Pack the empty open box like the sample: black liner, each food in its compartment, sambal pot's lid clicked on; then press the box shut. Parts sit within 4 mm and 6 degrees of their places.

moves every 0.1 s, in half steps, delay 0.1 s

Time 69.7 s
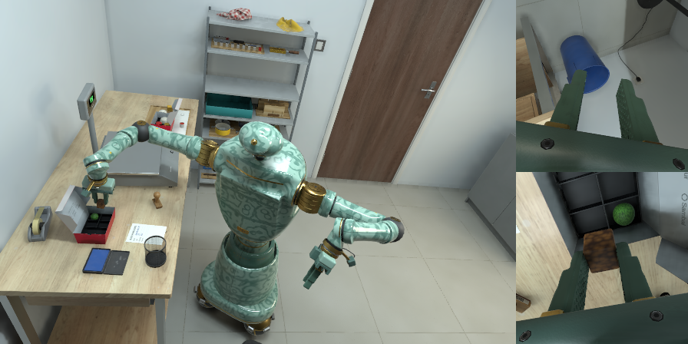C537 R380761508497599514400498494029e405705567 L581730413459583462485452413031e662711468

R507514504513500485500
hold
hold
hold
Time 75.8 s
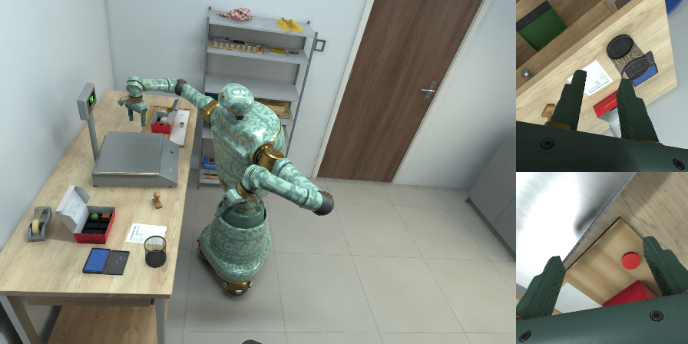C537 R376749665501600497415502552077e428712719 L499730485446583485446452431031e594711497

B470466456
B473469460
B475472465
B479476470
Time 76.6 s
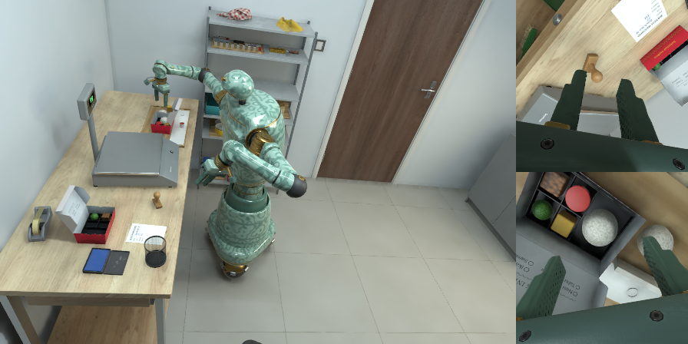C537 R392749723501600497426502568077e451712764 L477730524444583496433452443031e574711515

hold
hold
hold
hold
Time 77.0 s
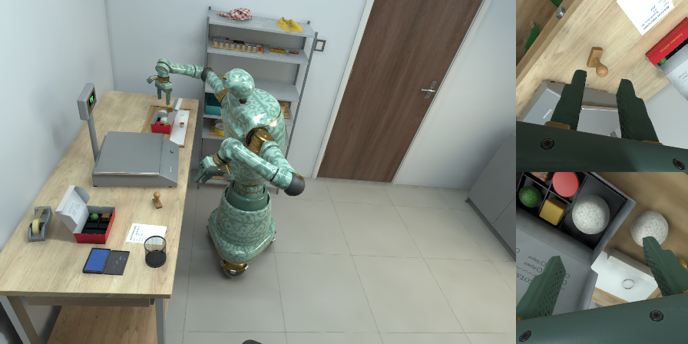C537 R393749726500600497427502568077e452712765 L477730525444583497433452443031e574711516

hold
hold
hold
R488510524496506507500
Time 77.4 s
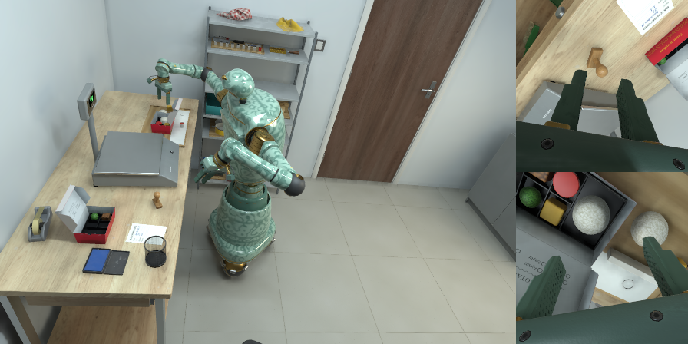C537 R393749726501600497427502568077e452712765 L477730525444583497433452443031e574711516

R479520548489510513500
R478532562486514519500
R484538566485516521500
R491546562485516521500
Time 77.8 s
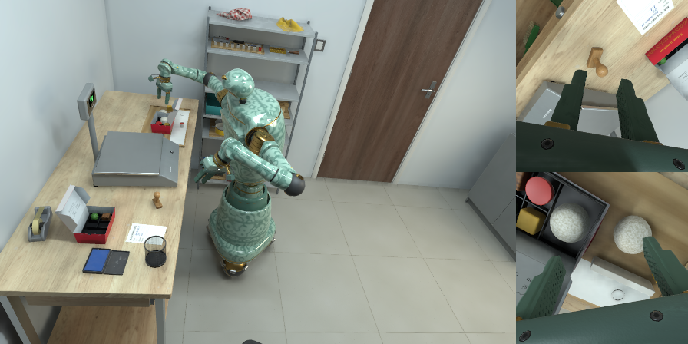C537 R389755737488599489433501575077e459725768 L477730525444583497433452443031e574711516

R500550554486516519500
R504550541488514517500
R502546526491512516500
R498544512495508511500
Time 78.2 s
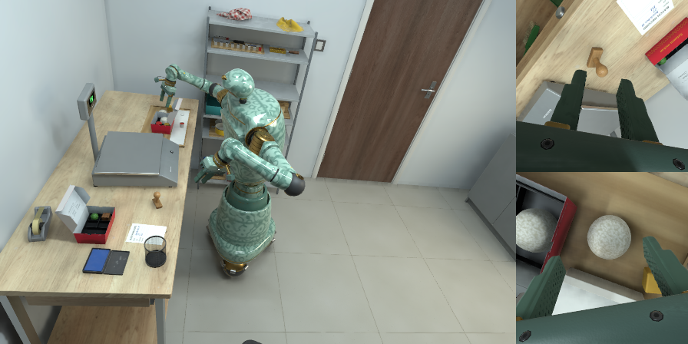C537 R389766746475595482441500581077e469740767 L477730525444583497433452443031e574711516

R495540503496504505500
R496524499
R500508500
hold
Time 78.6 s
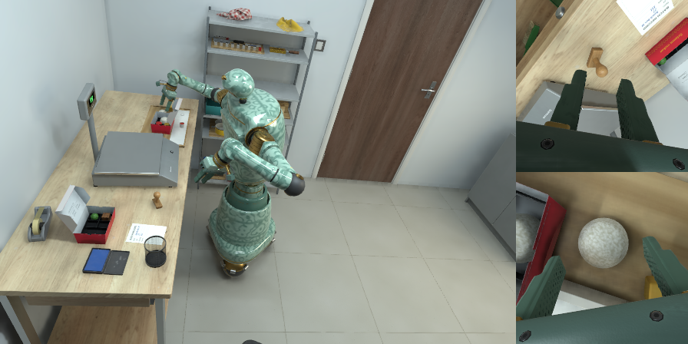C537 R388772747472594481443500582077e471744766 L477730525444583497433452443031e574711516

hold
R499514497
R495530496500500500497
R493538496
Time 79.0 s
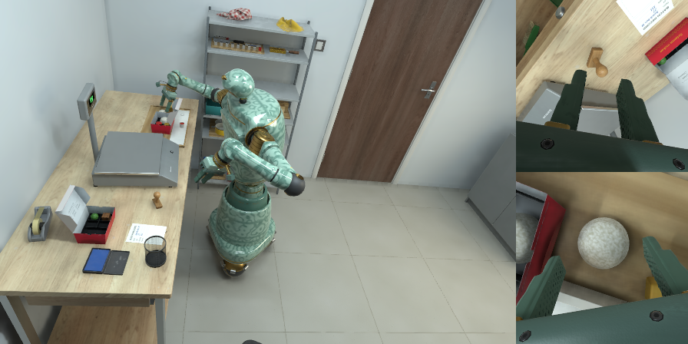C537 R388775746472594481443500582074e471745765 L477730525444583497433452443031e574711516

R493538496500500500497
R495536496
R495534496
R497520497
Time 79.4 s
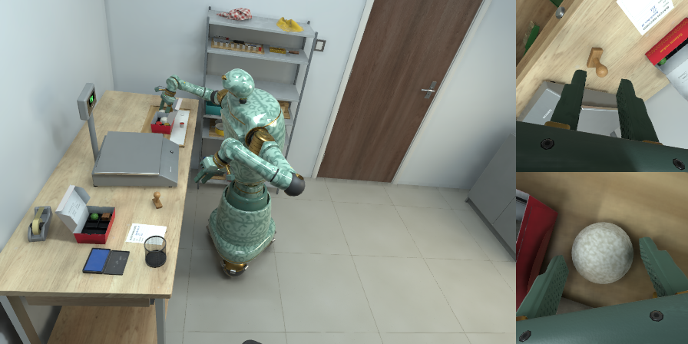C537 R386783745473594481443500582071e471748764 L477730525444583497433452443031e574711516

R500506500
hold
hold
R500500500500500500497
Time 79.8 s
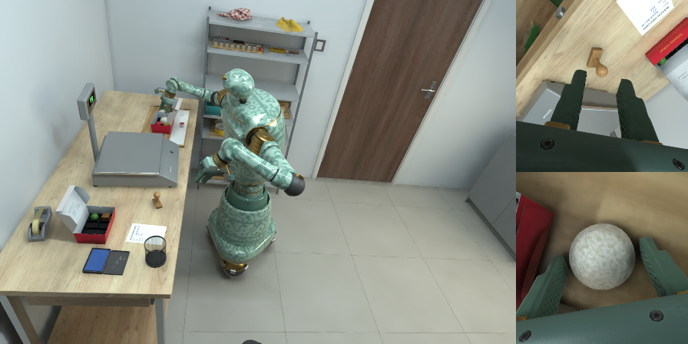C537 R386783745472594481443500582071e471749764 L477730525444583497433452443031e574711516

R500500500500500500496
R500498500
R500498500499500502497
hold
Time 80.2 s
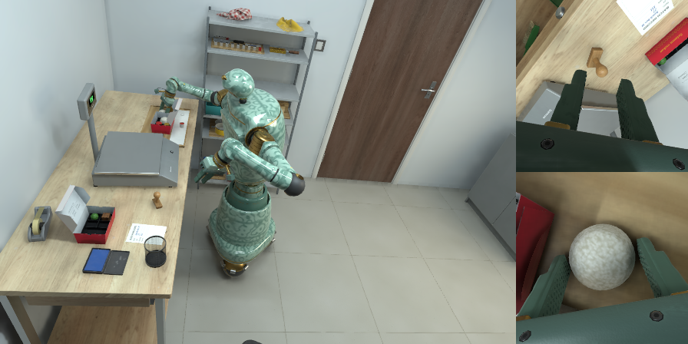C537 R386783745472594481443500582064e471749763 L477730525444583497433452443031e574711516

R502500501500500500497
hold
R500498500500500500497
hold
hold
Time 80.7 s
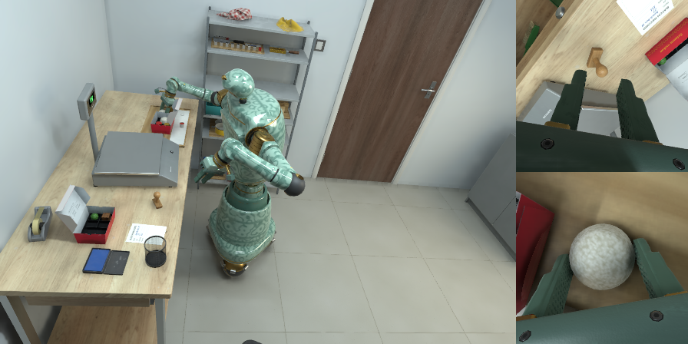C537 R386783745472594481443500582059e471749763 L477730525444583497433452443031e574711516

hold
hold
R506472502
R509448505
R511440504
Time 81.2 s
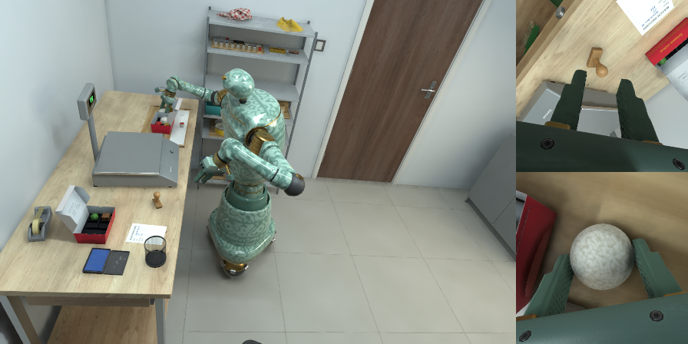C537 R387778746472594481443500582059e471747765 L477730525444583497433452443031e574711516

R510446501
R504446489504498499500
R498442472506496500500
R495438455510496501500
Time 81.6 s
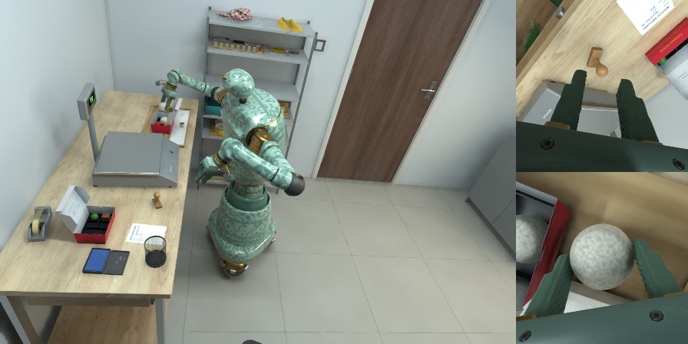C537 R388767743472594483442498581059e469740767 L477730525444583497433452443031e574711516

R493436441512494502500
R491440428513494500500
R490446419515492500500
R490454413518492502500
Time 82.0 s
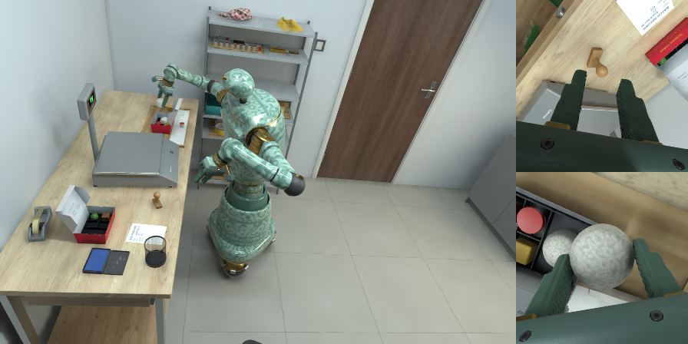C537 R386754729472596491438489578059e460728767 L477730525444583496433452443031e574711516

R491460413522490503500
R494468425520490502500
R496474440516492501500
R499486464508494500500
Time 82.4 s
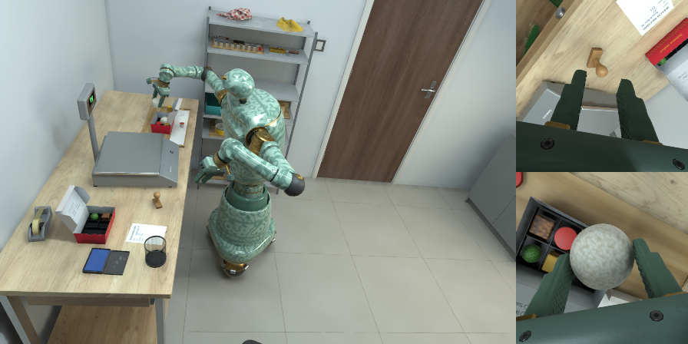C537 R384747713471596504434477571059e449706763 L477730525444583496433452443031e574711516

hold
hold
R499498502
hold
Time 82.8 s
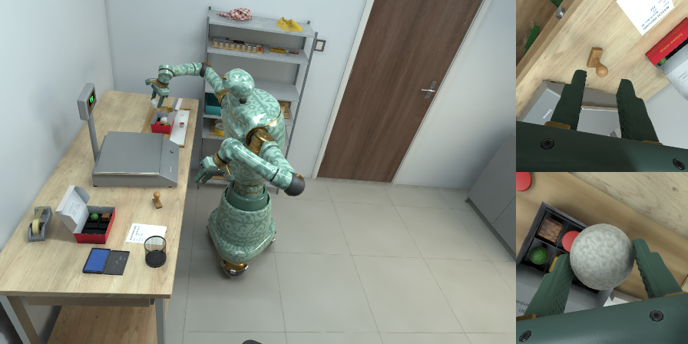C537 R384747712471596504433476570059e448704762 L477730525444583497433452443031e574711516

B501501502
B504504505
B507507509
B510510512
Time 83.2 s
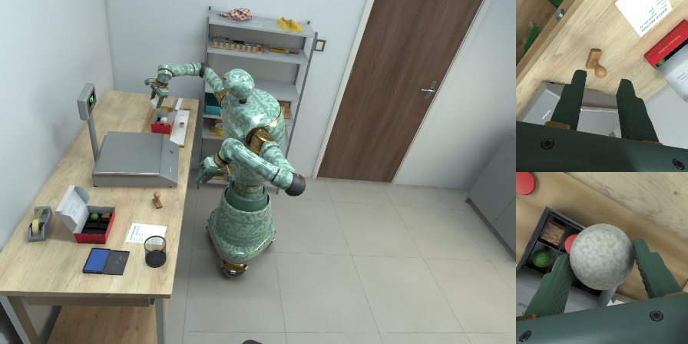C537 R382747708471596503432477569059e446704759 L478730523444583496434452442031e575711515

B512513515
B514515519
B517518523
B519520526
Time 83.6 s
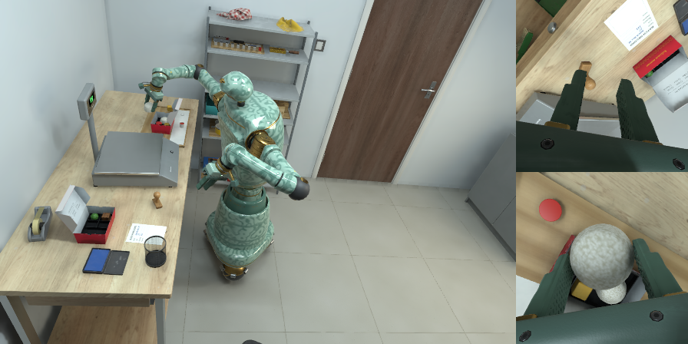C537 R377747691471596502428477566059e438704746 L482730512444583493437452439031e580711509

B522523528
B523525530
B525527533
B526528535
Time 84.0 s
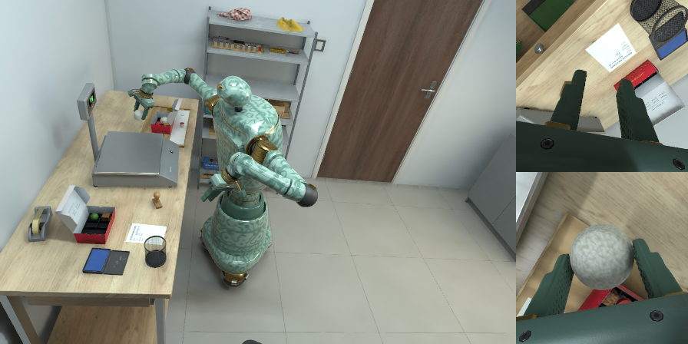C537 R370747663471596499423477559059e426704723 L490730494445583488442452434031e588711499

B528530537
B529531538
B530532540
B530533541
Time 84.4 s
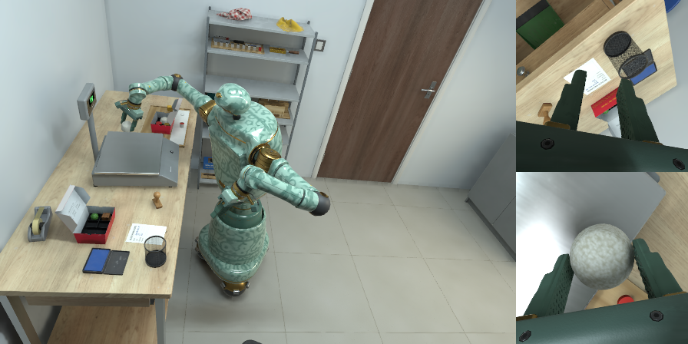C537 R365747628471596496417477550059e413704693 L503730472447583482450452428031e600711489

B530533541
B531533541
B531533541
B530533541
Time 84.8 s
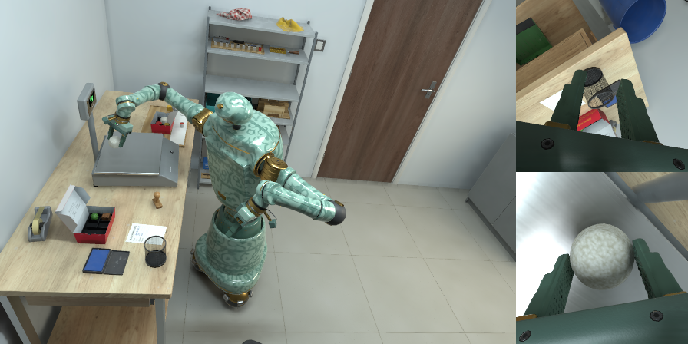C537 R363747589472596493411477540059e404704660 L520730451449583476459452422031e613711479

B529533539
B529532538
B528530537
B527528536
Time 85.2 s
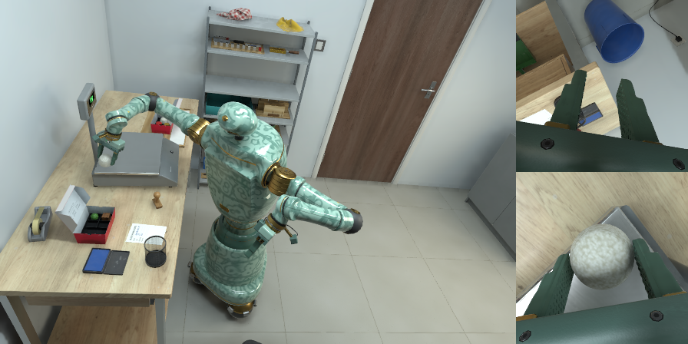C537 R367747552472596490407476529059e399704627 L538730433453583470468452418031e628711471

B525527533
B524525531
B522523529
B519521526
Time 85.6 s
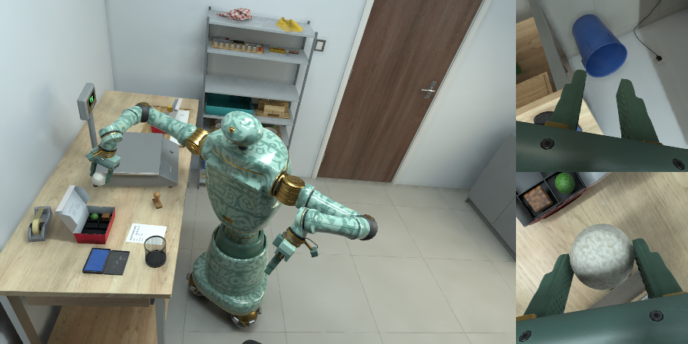C537 R373747522474596487405476521059e397704600 L554730420455583466476452415031e640711466

B517518522
B515515519
B512513516
B509510513
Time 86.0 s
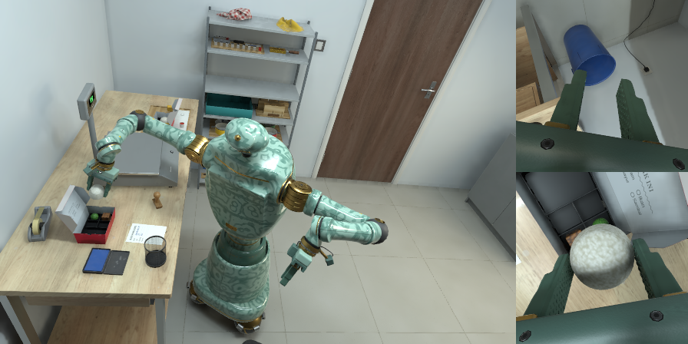C537 R377747504474596486404477515059e398704583 L564730412458583463481452414031e647711464

B507507509
B505504506
hold
hold
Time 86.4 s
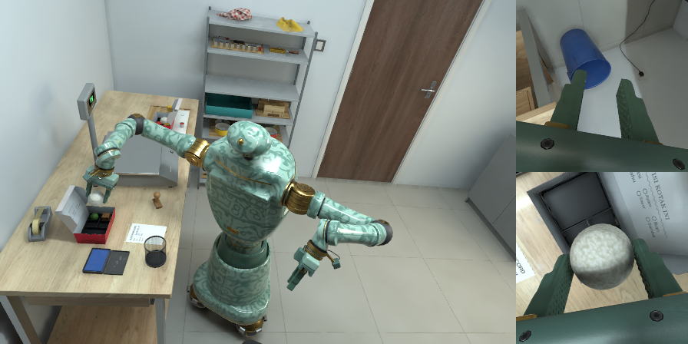C537 R379747498475596485404476513059e398704578 L568730410458583463483452414031e650711463

hold
hold
hold
R498522480494492492500
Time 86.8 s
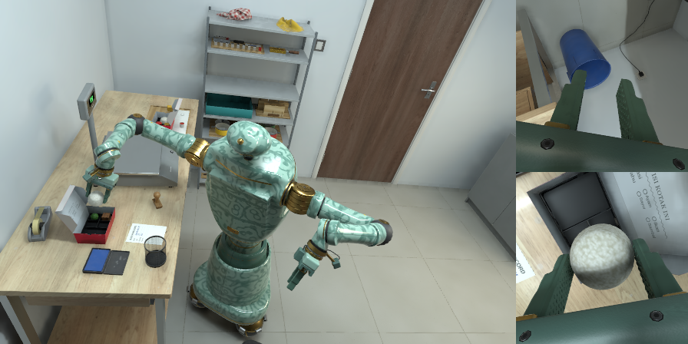C537 R379747498475596485404477513059e398704578 L568730410458583463483452414031e650711463

R495546463486484483500
R494562452484478478500
R495564450482476476500
R494558452482478478500
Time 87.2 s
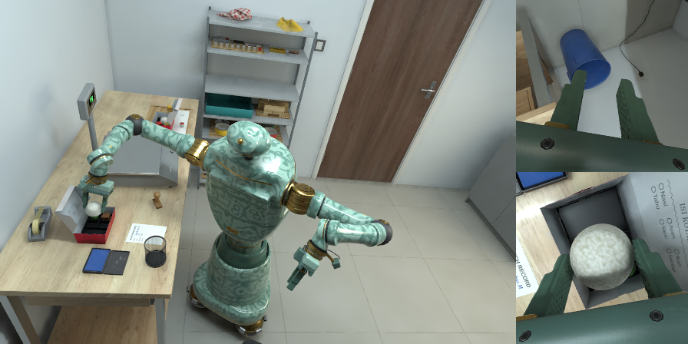C537 R378758489491596473400491501059e397703574 L568730410458583462483452414031e650711463

R494550458484482483500
R496530474488488490500
hold
R500498500498500499500
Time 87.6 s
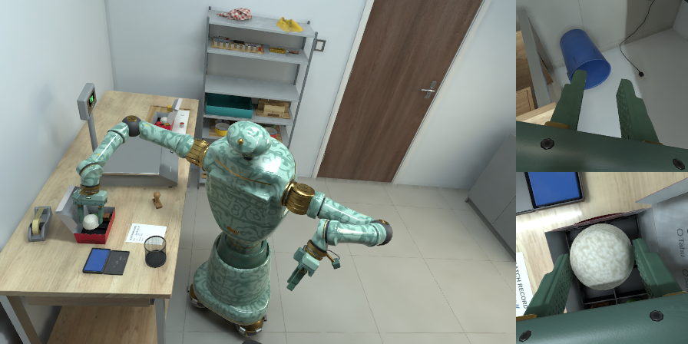C537 R377765483502594466400499492059e396702570 L568730410458583463483452414031e650711463

hold
R500502500
R501520503501500498500
R503540503503502497500
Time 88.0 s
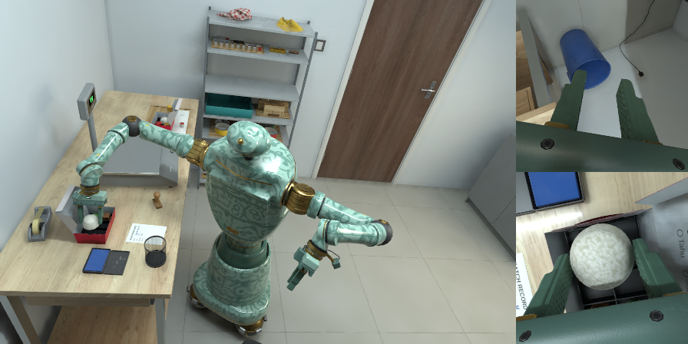C537 R377767483503594466400500492059e396702570 L568730410458583462483452414031e650711463

R503554503
R501556503
R501554503
R500546500
